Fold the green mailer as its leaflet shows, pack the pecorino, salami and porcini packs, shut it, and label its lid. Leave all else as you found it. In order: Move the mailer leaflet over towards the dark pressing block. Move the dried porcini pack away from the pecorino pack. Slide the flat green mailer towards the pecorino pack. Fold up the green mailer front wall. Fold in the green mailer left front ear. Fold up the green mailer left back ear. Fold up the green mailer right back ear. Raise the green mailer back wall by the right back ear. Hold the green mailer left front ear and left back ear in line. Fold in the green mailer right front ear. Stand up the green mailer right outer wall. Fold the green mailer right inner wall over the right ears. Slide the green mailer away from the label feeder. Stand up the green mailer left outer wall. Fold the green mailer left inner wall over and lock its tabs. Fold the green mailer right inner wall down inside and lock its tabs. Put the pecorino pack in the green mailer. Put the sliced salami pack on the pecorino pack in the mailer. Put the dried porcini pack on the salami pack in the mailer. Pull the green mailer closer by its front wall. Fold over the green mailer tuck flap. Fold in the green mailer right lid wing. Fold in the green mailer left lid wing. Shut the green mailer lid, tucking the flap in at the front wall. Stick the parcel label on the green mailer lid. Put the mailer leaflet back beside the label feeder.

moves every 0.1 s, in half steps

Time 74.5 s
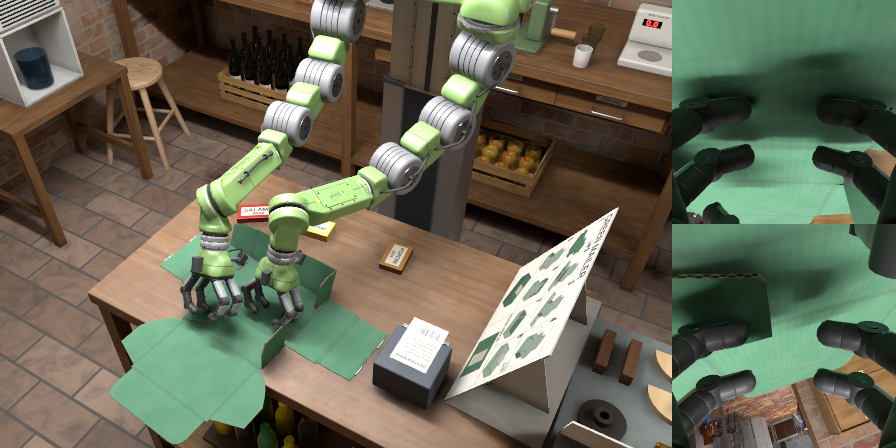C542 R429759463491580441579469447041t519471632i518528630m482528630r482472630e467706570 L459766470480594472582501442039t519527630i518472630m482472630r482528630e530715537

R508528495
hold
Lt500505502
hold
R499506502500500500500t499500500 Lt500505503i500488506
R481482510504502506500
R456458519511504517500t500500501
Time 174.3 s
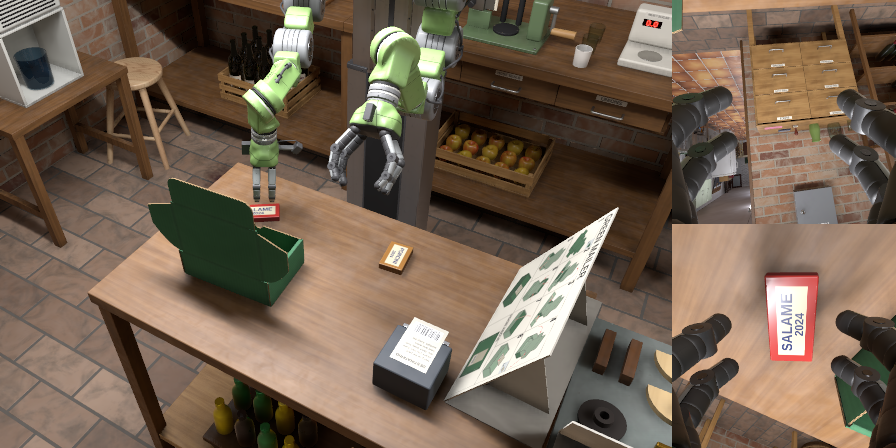C542 R450743557492599506508507401071t518456647i518544647m482544647r482456647e467686630 L510675477474565428588485455071t519544647i518456647m482456647r482544647e544689573

R501500503 L548456482484500502500
hold
hold
L497498501
R499498502 L499498502
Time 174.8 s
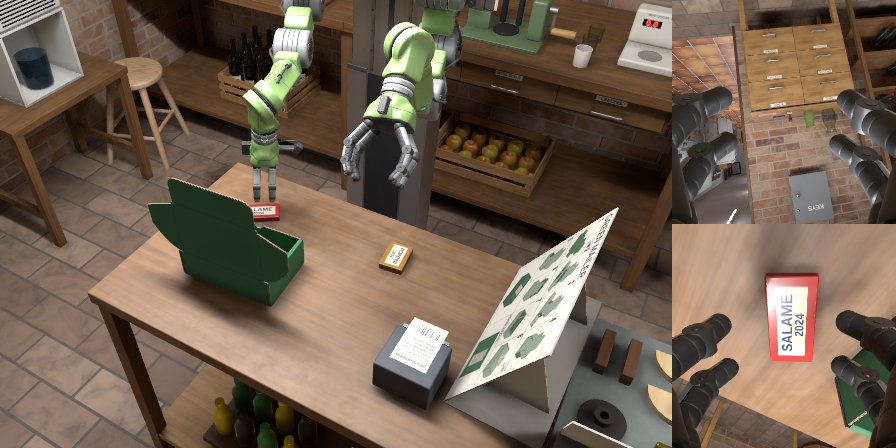C542 R450743557492599506508507401071t518456647i518544647m482544647r482456647e467686630 L514671475474561425588484456071t519544647i518456647m482456647r482544647e546689572

hold
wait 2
R499498502 L499496504
hold
L499498504
hold
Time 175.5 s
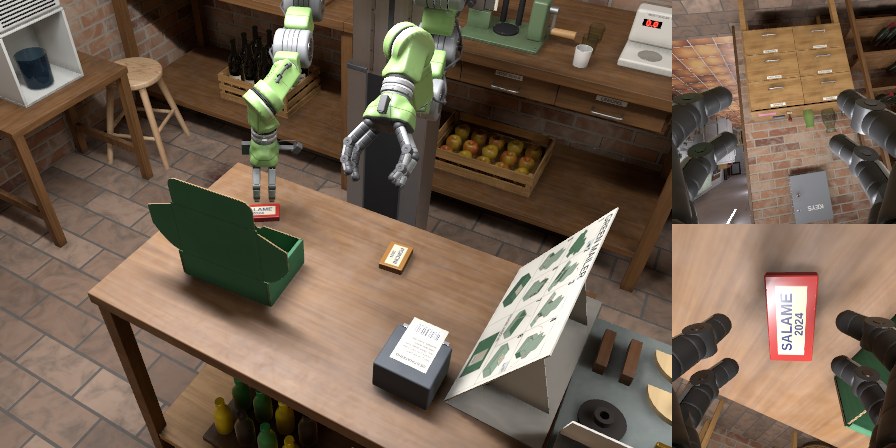C542 R450743557492599506508507401071t518456647i518544647m482544647r482456647e467686630 L514671475474561425588484456071t519544647i518456647m482456647r482544647e546689572

hold
R485534501493500502500
R472568500488500504500
R474576501490500505500
R483566500492500503500
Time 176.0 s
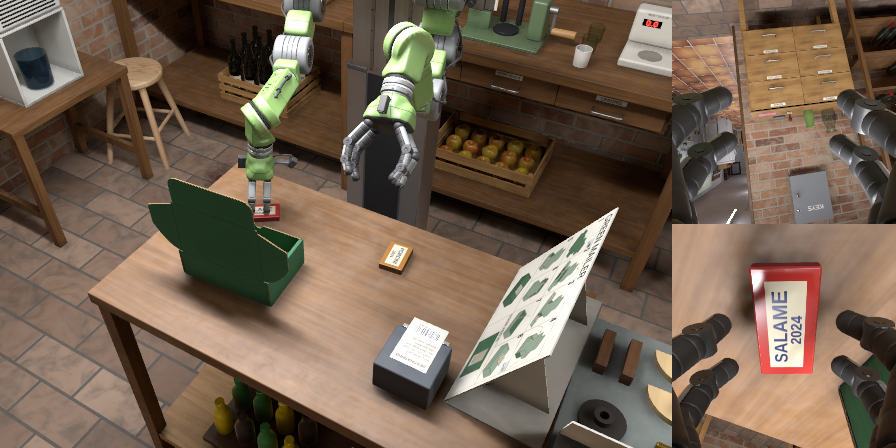C542 R446756557490599501508501400071t518456647i518544647m482544647r482456647e467692632 L514671475474561425588484456071t519544647i518456647m482456647r482544647e546689572

R491554501
R497540501
R502520501
R501506503
hold
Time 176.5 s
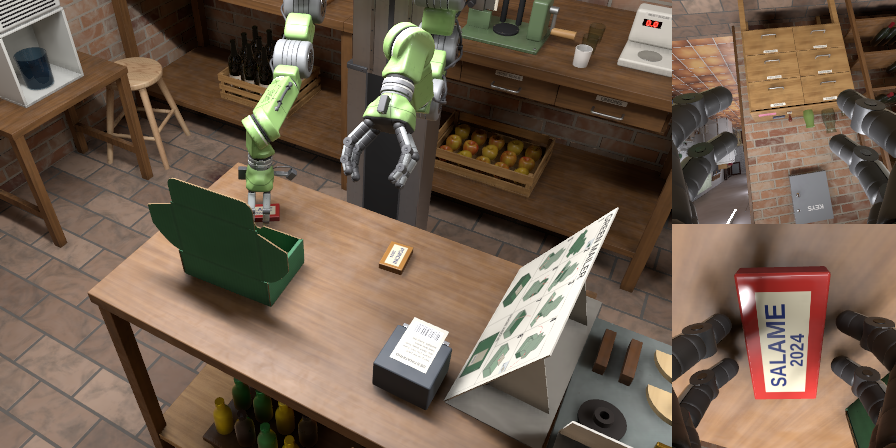C542 R445763556489599499508500400071t518456647i518544647m482544647r482456647e467695633 L514671475474561425588484456071t519544647i518456647m482456647r482544647e546689572

hold
Rt500503500i500498500m500498500r500503500
Rt500505500i500495500m500495500r500505500
Rt500505500
Rt500505500i500495500m500495500r500505500 L501498503
Rt500505500i500495500m500495500r500505500
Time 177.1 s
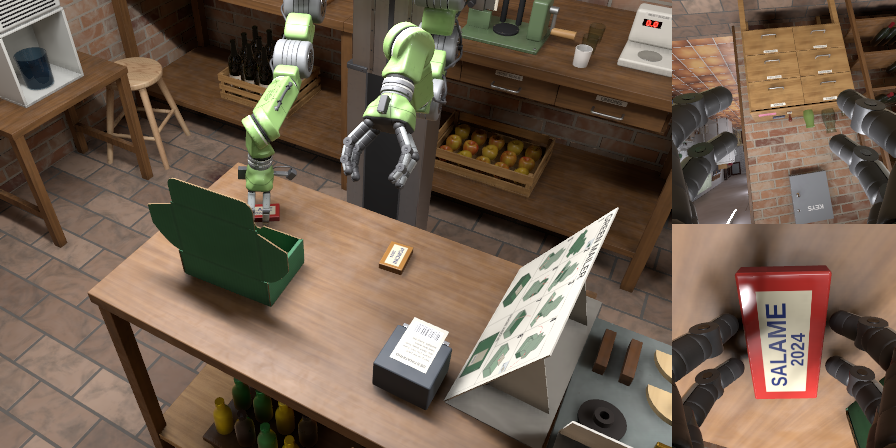C542 R445763556489599499508500400061t518462647i518539647m482539647r482461647e467695633 L514671475474561425588484456071t519544647i518456647m482456647r482544647e546689572

Rt500505500i500495500m500495500r500505500
Rt500505500i500495500m500495500r500505500
Rt500505500i500495500m500495500r500505500
Rt500501500i500499500m500495500r500505500
Rt500501500i500498500m500498500r500502500
Rt500505499i500492498m500492498r500507498
Rt500510498i500485497m500486497r500513497
Rt500512497i500483496m500483496r500516496
